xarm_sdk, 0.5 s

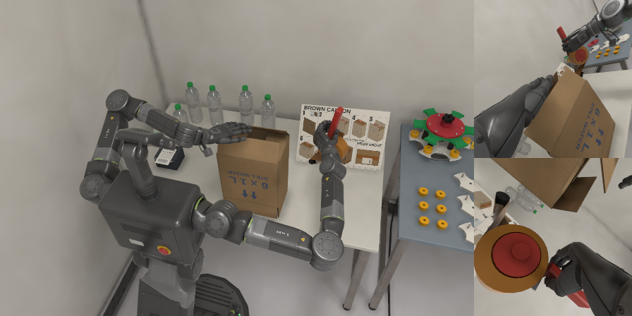R 526 -497 1208, 94 -35 -2, 35 94 -2, 16, tips 16 32 124, 22 64 125, 5 62 125, -12 59 122, -28 59 109. L 350 -140 1196, 24 -19 -95, -75 59 -31, 30, tips 55 -104 74, 27 -144 97, 5 -153 102, -18 -145 98, -40 -123 85. Base. Camera -592 -553 2228, 63 26 -73, 31 -95 -7
right.set_servo_cartesian([525.9, -497.0, 1208.5, -140.7, 88.4, -161.0])
right.set_gripper_position(141)
right.move_thumb(15.5, 31.6, 124.4)
right.move_index(21.8, 63.6, 125.1)
right.move_middle(4.9, 61.6, 125.4)
right.move_ring(-11.9, 59.2, 122.2)
right.move_little(-27.9, 59.1, 109.1)
left.set_servo_cartesian([349.5, -140.3, 1196.0, -162.1, 0.1, -128.0])
left.set_gripper_position(265)
left.move_thumb(55.5, -103.6, 74.0)
left.move_index(26.5, -143.6, 96.8)
left.move_middle(4.7, -153.4, 102.1)
left.move_ring(-17.8, -144.8, 97.7)
left.move_little(-39.8, -123.0, 84.9)
base.move(0.0, 0.0, 0.0)

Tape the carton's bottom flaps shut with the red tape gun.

right.set_servo_cartesian([536.1, -470.2, 1246.0, -8.1, 88.7, -17.7])
right.set_gripper_position(10)
right.move_thumb(11.2, 62.9, 110.5)
right.move_index(20.2, 46.1, 119.0)
right.move_middle(4.4, 53.6, 122.5)
right.move_ring(-11.4, 53.0, 120.1)
right.move_little(-27.8, 59.1, 109.1)
left.set_servo_cartesian([349.5, -140.1, 1196.2, -162.1, 0.1, -128.0])
left.set_gripper_position(263)
left.move_thumb(55.5, -103.7, 73.9)
left.move_index(26.4, -144.3, 96.1)
left.move_middle(4.7, -152.6, 102.8)
left.move_ring(-17.7, -144.3, 97.7)
